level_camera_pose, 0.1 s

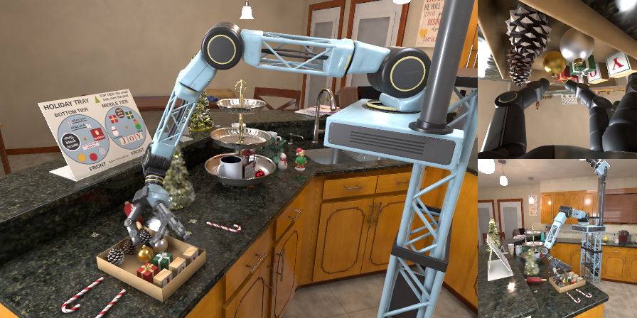R -286 599 869, -2 69 -72, 99 -7 -9, 29, tips 0 -27 176, 30 124 157, 0 25 178, -30 123 159. Base. Camera 681, 1 35 94, 100 -1 0
R428650467498569428599493491029t500500500i500500500m500500500r500500500 B500500500

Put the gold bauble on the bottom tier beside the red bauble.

R429650467497569428599494491029t500501500m500499500r500503498
